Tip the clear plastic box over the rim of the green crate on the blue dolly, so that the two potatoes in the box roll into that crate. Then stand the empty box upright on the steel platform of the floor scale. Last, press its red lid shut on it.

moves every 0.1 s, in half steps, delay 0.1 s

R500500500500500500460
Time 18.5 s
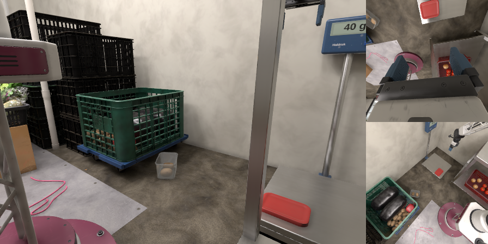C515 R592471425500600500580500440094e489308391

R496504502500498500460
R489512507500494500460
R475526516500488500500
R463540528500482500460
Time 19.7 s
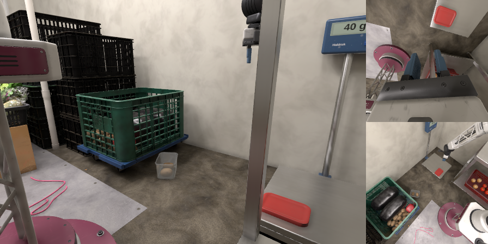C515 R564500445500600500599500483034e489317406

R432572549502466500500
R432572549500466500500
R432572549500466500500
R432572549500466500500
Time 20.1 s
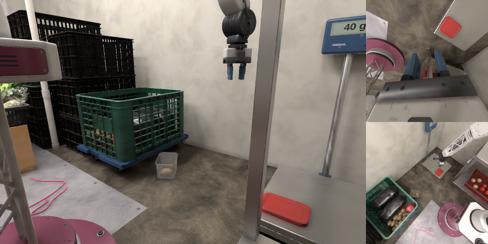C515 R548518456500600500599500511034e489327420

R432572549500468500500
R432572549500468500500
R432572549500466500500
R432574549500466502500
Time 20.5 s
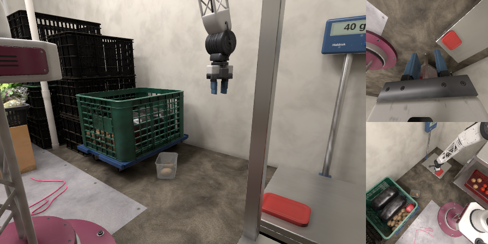C515 R535531466500600500595500532034e489334430

R432572549502466502500
R434572549502466500500
R434574549502466500500
R432576547500468500500
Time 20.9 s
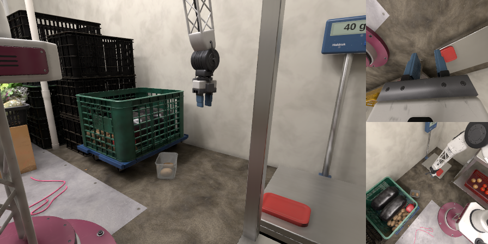C515 R519549477500600500582500558034e486349446

R434574547500468500500
R436574548500466500500
R436576546500466500500
R434578547502466500500
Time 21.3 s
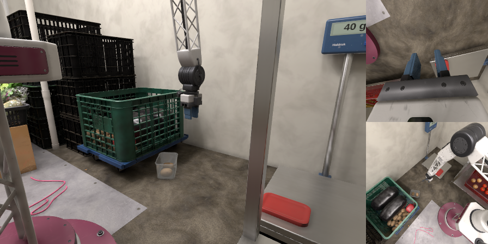C515 R507563486500600499568501574034e482359457

R436578546502466500500
R438578544500468500500
R438578544500468500500
R438582542500466500500
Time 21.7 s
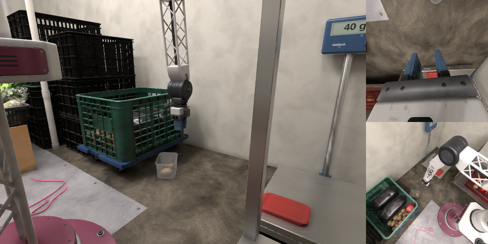C515 R492581497500600499545500589034e474378473

R440584542502466500500
R444584542502466500500
R448586539500468500500
R451590537500470500500
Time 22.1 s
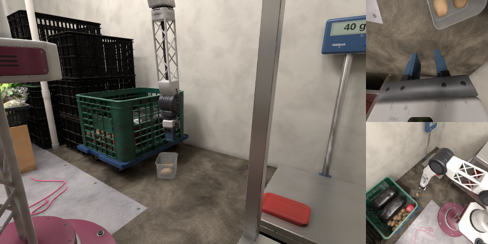C515 R481597504500600500524500597034e468390482

R457586530502474500500
R466578523502480500500
R479560516500488500500
R487540509500494500500
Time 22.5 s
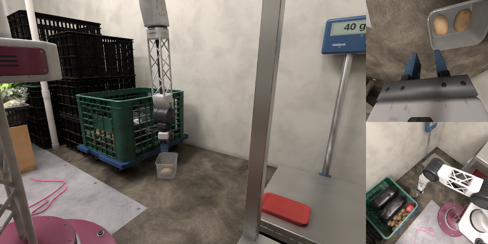C515 R473616510500600499507501600034e462411491

R494520505
R498508500
hold
R500500500
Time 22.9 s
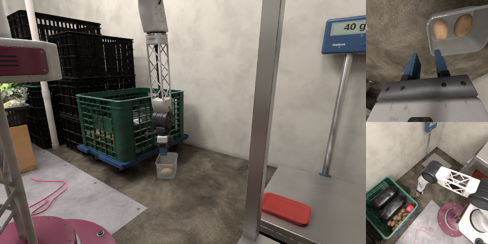C515 R472619511500600500506500600034e461414492

hold
R500502500
R500512502
R502528504
R503550508
R505564510500502500500
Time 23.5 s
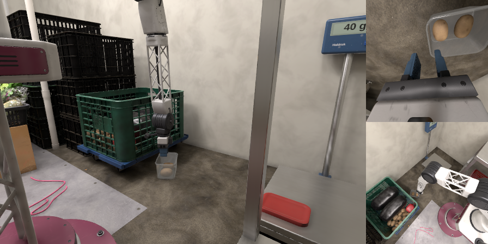C515 R472623512500600500506500600034e461420492

R503570508
R503568506
R500562502
R500554500e505554508
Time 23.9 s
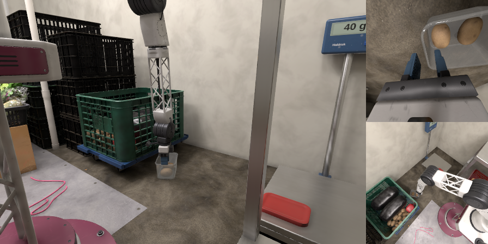C515 R473637513500600499507501600034e462434493

R500540500
R500526500
hold
hold
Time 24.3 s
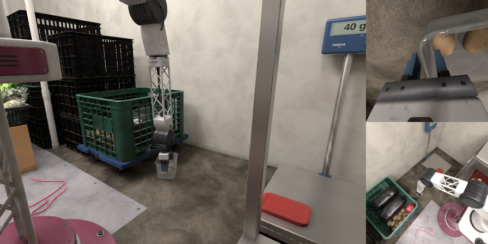C515 R473645513500600500507500600034e462440494

R500500500500500500466
R500500500
hold
hold
hold
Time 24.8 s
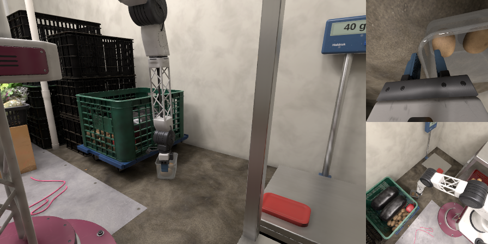C515 R473645513500600500507500600020e462440494

hold
hold
hold
R500496498
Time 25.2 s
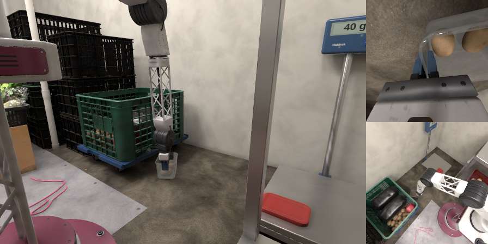C515 R473644513500600501507499600007e462439494

R500486498
R498468498496502500500
R498448500498504500500
R501426506502510500500
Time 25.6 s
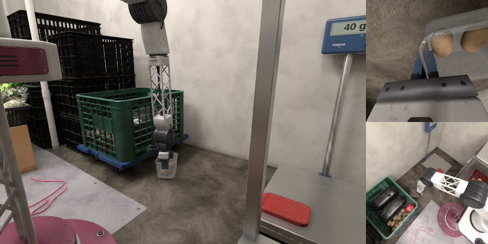C515 R472642513500600499507501600007e462437494

R501410506502516500500
R499402506502526500500
R499402506502532500500
R497406506502536500500
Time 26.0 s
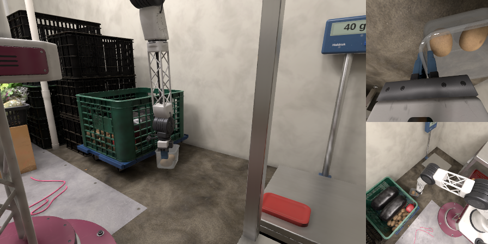C515 R472622514500600499522501597007e461414493

R497406510502538500500
R497408512500538500500
R497408514500538500500
R495410515502540500500
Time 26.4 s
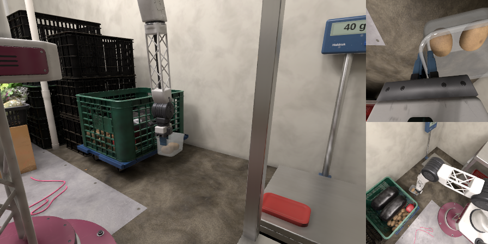C515 R472605516500600499545501589007e459400492

R494410517502540500500
R494410519502538500500
R494410523502538498500
R492410525502538498500
